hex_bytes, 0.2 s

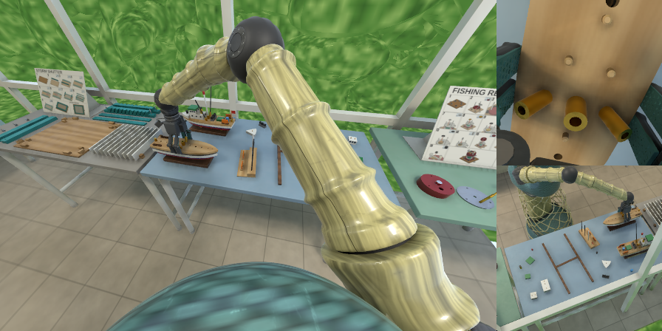R -332 515 661, 0 100 0, 21 0 98, 101. Base. Camera 1408, 0 71 71, 100 0 0

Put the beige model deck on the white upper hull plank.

8007FA83D8008008002F4800800800
